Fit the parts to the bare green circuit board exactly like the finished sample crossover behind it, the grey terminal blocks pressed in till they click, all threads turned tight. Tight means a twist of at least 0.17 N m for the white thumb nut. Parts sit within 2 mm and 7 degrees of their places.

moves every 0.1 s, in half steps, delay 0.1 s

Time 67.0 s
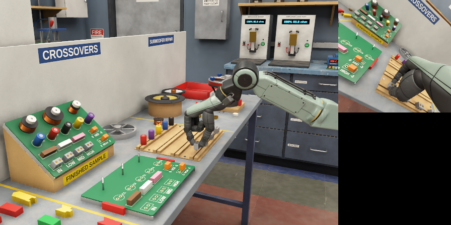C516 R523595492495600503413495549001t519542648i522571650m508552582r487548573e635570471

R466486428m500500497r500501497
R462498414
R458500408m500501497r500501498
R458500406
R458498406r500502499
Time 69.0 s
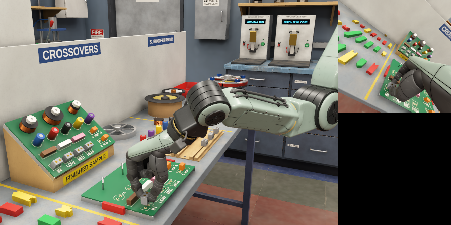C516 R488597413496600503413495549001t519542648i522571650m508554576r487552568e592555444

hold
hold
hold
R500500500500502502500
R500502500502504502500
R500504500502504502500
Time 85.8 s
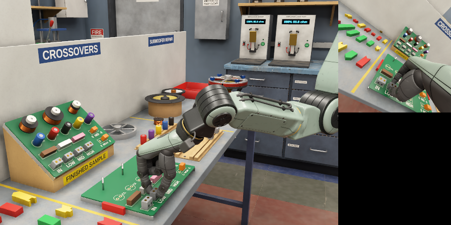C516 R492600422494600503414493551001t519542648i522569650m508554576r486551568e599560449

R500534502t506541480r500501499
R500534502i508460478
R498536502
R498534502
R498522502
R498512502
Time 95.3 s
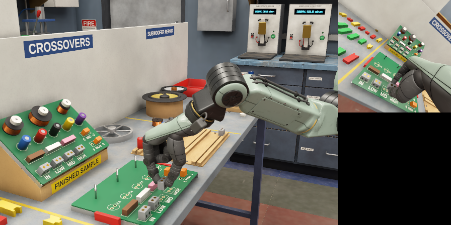C516 R497595433496600503413495549002t519540648i522569650m508554576r487551567e603563454

hold
hold
hold
hold
hold
R500502500500502500500
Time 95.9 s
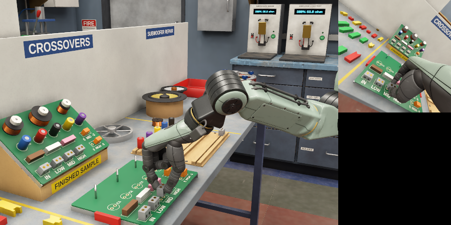C516 R497597432495600503413495549002t519540648i522569650m508554576r487551567e604563455

R500504500502504502500
R500504500502504502500
R500508500
R500510500
R500510500
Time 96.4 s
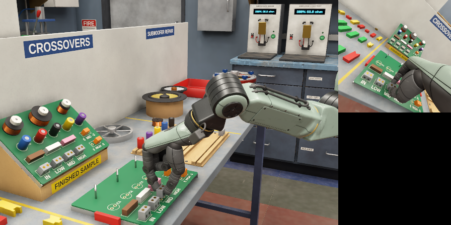C516 R497599432495600504414494551002t519540648i522569650m508554576r487551567e604563454

R500508500
hold
Rt504519494
hold
hold
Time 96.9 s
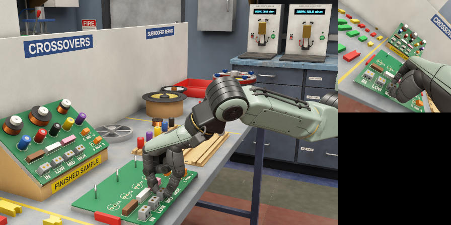C516 R497600432494600504414493551002t519540648i522569650m508554576r487551567e604563454

R500510500t505529489i505473488m500500501r500500501
R500516500t506539482i507464481
R500524502t507540481i508463480
R500530502t507540481i508462480
R500532502t506540481i508462479m500500499r500500499
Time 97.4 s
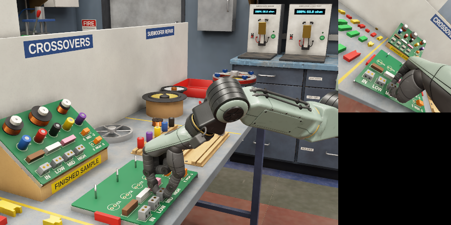C516 R497600432494600503414493551001t519541648i522568649m508554576r487551568e604563455

R498536502
hold
R498534502
R498524502
R498512502
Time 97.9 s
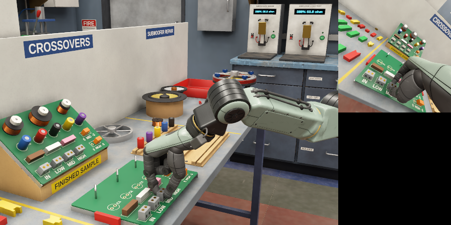C516 R497601432493600503414493551001t519541647i522569649m508554576r487551567e604563455

R498504502
R498498502
R500496502
hold
hold
R498496502t503521493i504479492
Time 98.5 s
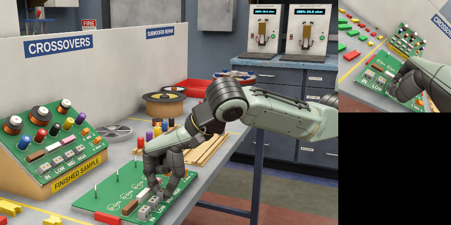C516 R497600432495600504414494551001t519541648i522568649m508554576r487551567e604563455

R498494502t500501500i500499500
Rt500499500i500501500
R498494500
Rt500501499i500501499
R502494500t500501499i499501500
R502488500t500499499i499504500
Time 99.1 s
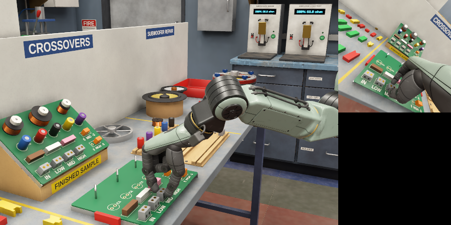C516 R497599432495600504414494551006t519537648i522570650m508554576r487551567e604563454

R502478502t500498499
R506466512t500496500i499505500m500500502r500498505
R514460528t500498501i499504500m500499509r500499506
R530472556t500499501i499504500m500499506r500499506
R542490580m500497506r500499507
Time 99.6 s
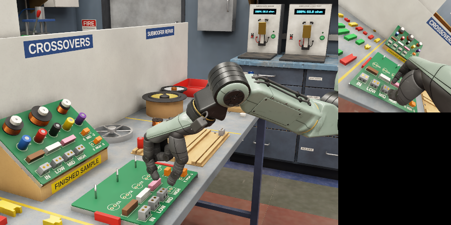C516 R497593434494600503414493551011t519535647i521575650m509554577r487550570e604563455

R548500594m499498505r500499506
R550502598r500499505
R552500598
R552500598m500501502
R550500598
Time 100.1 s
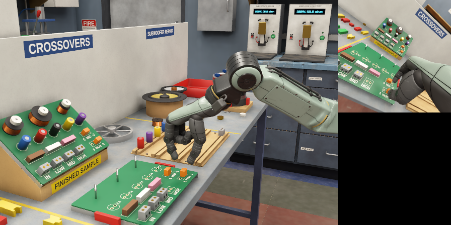C516 R510591458494600503414494551011t519534648i520578650m508550587r487549579e620569466

R550500598500498498500m500501502
R550500596m500501502
R550500598
R550500598m500501501
R550500598
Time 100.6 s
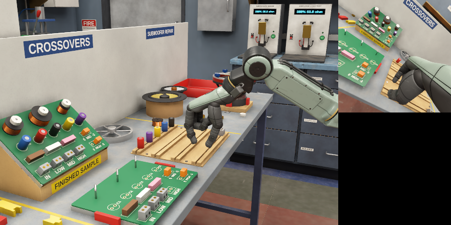C516 R525590487495600502413495550012t519534648i520578650m508552589r487548579e634570471

R550500596
R550500596
R550502596
R548500594
R546502588
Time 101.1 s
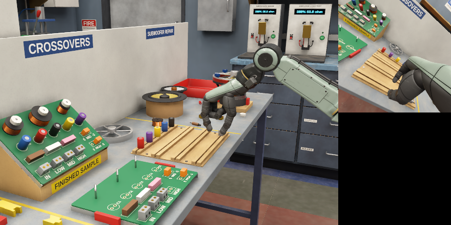C516 R539590514495600502413494550012t519534648i520578650m508552589r487548579e641571469

R542506580
R530508560
R518506538
R508504518
hold
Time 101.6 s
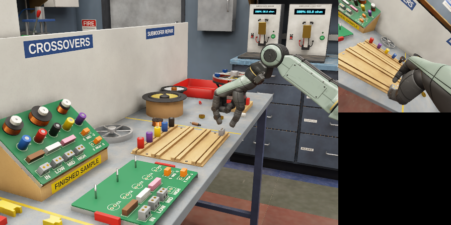C516 R548592533495600502413494550012t519534648i520578650m508552589r487548579e640571470

R500500500500498500500
hold
hold
hold
R494502510
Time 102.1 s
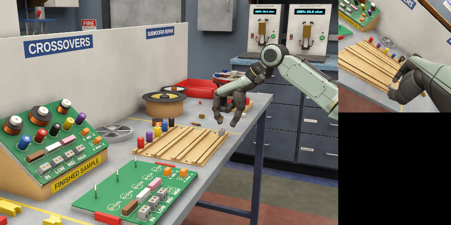C516 R549592534495600502413494549012t519534648i520578650m508552589r487548579e640571470

R490508522
R488522530500500498500
R488534528
R492534518
R498530504
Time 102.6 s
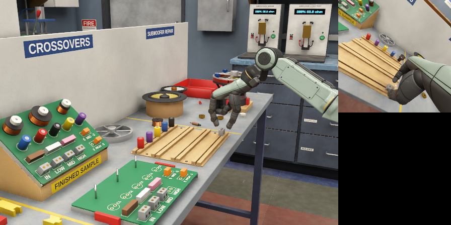C516 R546596539496600502413495549012t519534648i520578650m508552589r487548579e636571473

R500518498
hold
hold
R500500500500498500500t500501500
Rt500504500i500497500
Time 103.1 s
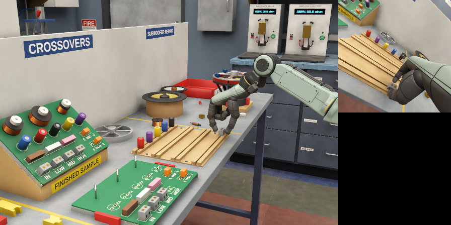C516 R546601540496600502413495549012t519534648i520578650m508552590r487548579e637571472

hold
Rt500504500i500497500
Rt500503500i500496500
Rt500503500
Rt500503500i500496500
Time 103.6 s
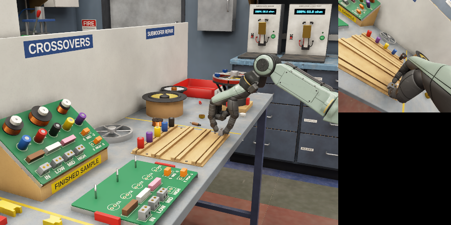C516 R546601540496600502412495548006t520539648i521575650m508552590r487548579e637571472

Rt500499500i501496500
Rt500499500i500501500
Rt501508498i501494498m500500498r500500499
Rt502517495i502487495m500499496r500500496
Rt502520493i503481493
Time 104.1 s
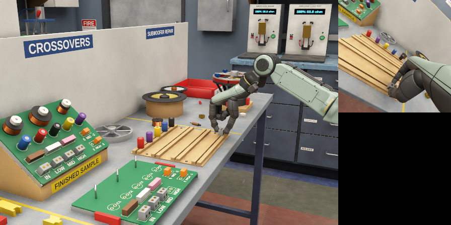C516 R546601540496600502412495548004t520539648i521572650m508552589r487548579e637571472

R500496500m500500496r500500496
R500486500t501518494m500500496r500500497
R498472498m500500496r500500497
R494458488m500500496r500501497
R488454470m500500496r500501497
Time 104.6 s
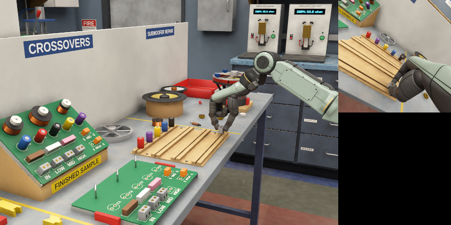C516 R546597540496600503412495548000t519542648i521571649m508552583r487548573e636571473

R474468442
R462488418m500500497r500501497
R456498404
R454500400m500501498r500501498
R454502402
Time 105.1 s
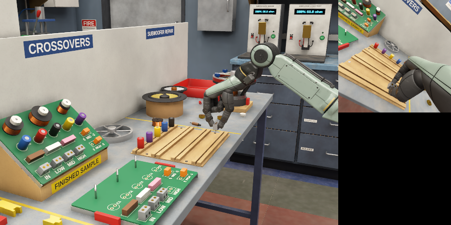C516 R538591522496600503413495548001t519542648i521571649m508552578r487550569e637571472

R454502402500500502500t502517494m500502498r500501499
R454500400
R454500400
R454500400498500500500
R454500402
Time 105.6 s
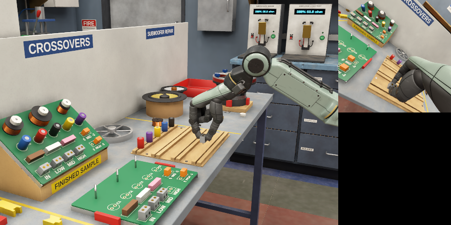C516 R525591495495600504413494549002t519542648i521571649m508554576r487551568e634570471

R454500402498500500500
R454500402
R454500400
R454500400
R454500402
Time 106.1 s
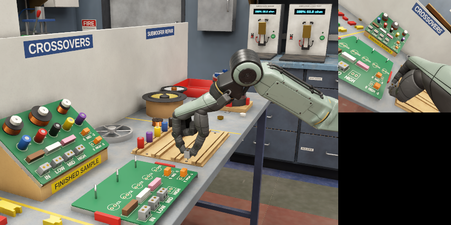C516 R512591467496600504413495549002t519542648i521571649m508554576r487551568e621569468

R456502406
R464512418
R472522438
R484528466
R496528490
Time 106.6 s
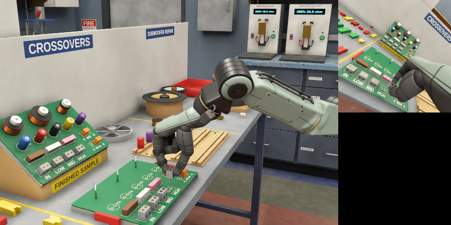C516 R502593445496600504413495549002t519542648i521571649m508554576r487551568e609565459

R502518500
hold
hold
hold
hold
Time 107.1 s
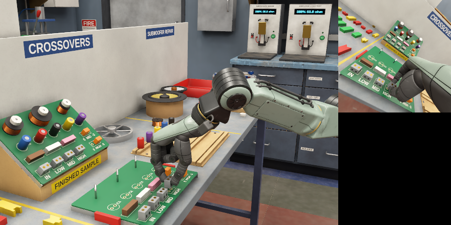C516 R501598442496600503413495549002t519542648i521571649m508554576r487551568e609566459

R500500500500502502500
R502500498502504504500
R504504496
R502508498
R500510500
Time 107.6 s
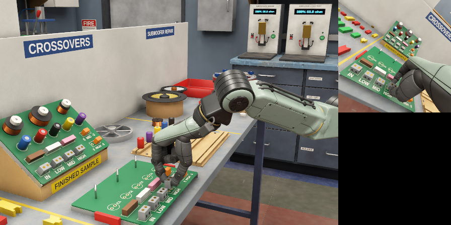C516 R501598441494600504414493550002t519542648i521571649m508554576r487551568e610566459

R500510502
R500506502
R500502500
hold
hold
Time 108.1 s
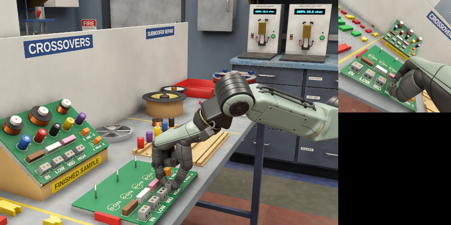C516 R502600442494600504414493550002t519542648i521571649m508554576r487551568e611566459

R500508500t504528489i505472488m500499501
R500516500t506538482i508463481
R500524500t506539481i507463480
R500530500i507462480
R500534502t506539481m500501499
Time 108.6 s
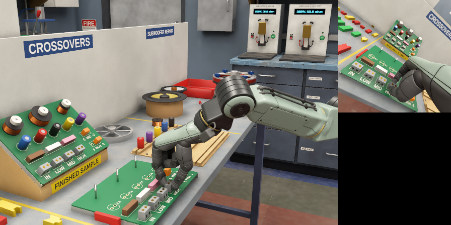C516 R501600441493600504414492550000t519543647i522570649m508553576r487551568e611566459

R500538502
hold
R500534502
R500524502
R500512502
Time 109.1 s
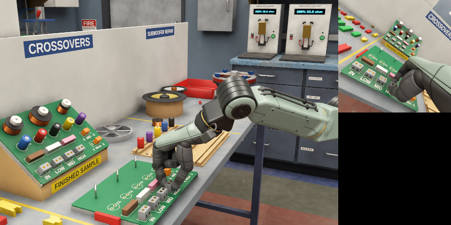C516 R502601441492600504414491550000t518543647i521570649m508554575r487551568e611566459

R498504502
R500496502
R500496502
hold
hold
R500496502t503521492i504480492
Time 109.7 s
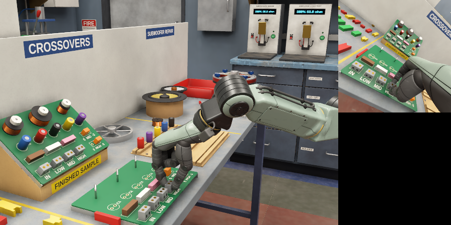C516 R502600441494600504414493550001t519543648i522570649m508554575r487551568e611566459

R500494502t499500500i500499500
Rt500499500i499500500
R500494500i499501500
R500494500t500501499
R500494500t500500499i500501499
R500488500t500498499i500503499
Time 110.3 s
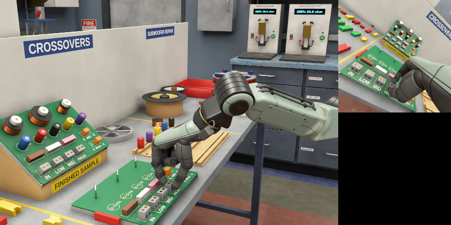C516 R501599442494600504414493550005t519539648i521572650m508554575r487551568e610566459

R500478502
R500466514t500494500i499506500m500498503r500499503
R502460532t501493501i499507501m500499505r500498507
R500472562i499505501m500499509r500497508
R500490590m500500508r500498508
